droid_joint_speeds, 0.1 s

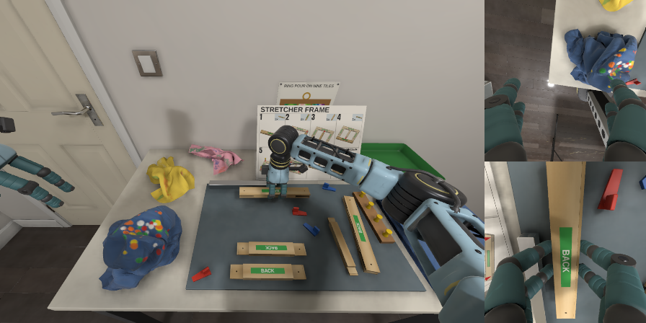R joints 71 39 -75 88 75 -93 -125, 523 -184 854, 0 -1 -100, -99 14 0, 28, tips 19 -21 130, 19 23 131, -19 23 131, -19 -21 130. L joints 118 77 -91 107 -76 113 -57, 399 372 1082, 0 0 -100, 0 -100 0, 112, tips 19 66 131, 19 -66 131, -19 -66 131, -19 66 131. Torso joints 650. Base. Camera 137 -11 1357, 74 -11 -66, -14 -99 0

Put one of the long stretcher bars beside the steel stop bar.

[0.04, -0.68, -0.06, -0.44, -0.12, -0.01, 0.23, 0.88, 0.000, 0.000, 0.000, 0.000, 0.000, 0.000, 0.000, 0.000, 0.000, 0.000, 0.000, 0.000, 0.00, 0.00, 0.00, 0.00, 0.00, 0.00, 0.00, 0.00, 0.000, 0.000, 0.000, 0.000, 0.000, 0.000, 0.000, 0.000, 0.000, 0.000, 0.000, 0.000, 0.000, 0.000, 0.000, 0.00]
